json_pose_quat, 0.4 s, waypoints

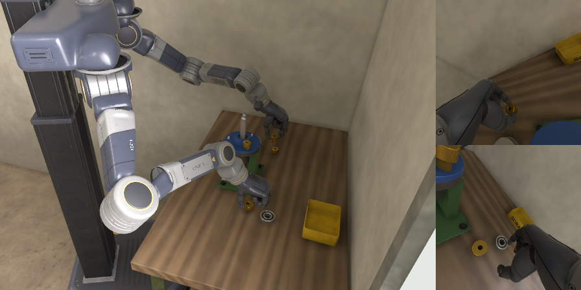R 460 -247 71, 0 -1 -100, 100 0 0, 32, tips 15 14 124, 15 79 125, 6 43 74, -10 40 66, -21 39 59. L 583 12 141, -1 0 -100, -100 7 1, 10, tips 15 -29 124, 15 -63 125, 7 -45 63, -11 -43 56, -22 -42 51. Base. Camera 248 -970 821, 11 81 -58, 99 -12 2
{"right": {"position": [0.460, -0.247, 0.071], "rotation": [0.003, 0.707, 0.708, -0.002], "gripper": 0.032, "thumb": [0.015, 0.014, 0.124], "index": [0.015, 0.079, 0.125], "middle": [0.006, 0.043, 0.074], "ring": [-0.010, 0.040, 0.066], "little": [-0.021, 0.039, 0.059]}, "left": {"position": [0.583, 0.012, 0.141], "rotation": [0.002, 0.681, -0.733, -0.001], "gripper": 0.010, "thumb": [0.015, -0.029, 0.124], "index": [0.015, -0.063, 0.125], "middle": [0.007, -0.045, 0.063], "ring": [-0.011, -0.043, 0.056], "little": [-0.022, -0.042, 0.051]}, "base": [0.000, 0.000, 0.000]}

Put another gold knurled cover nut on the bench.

{"right": {"position": [0.460, -0.248, 0.071]}, "left": {"position": [0.629, 0.021, 0.061], "rotation": [0.001, 0.702, -0.712, 0.002], "gripper": 0.000, "thumb": [0.016, -0.043, 0.121], "index": [0.017, -0.048, 0.121], "ring": [-0.011, -0.043, 0.055], "little": [-0.021, -0.041, 0.051]}}
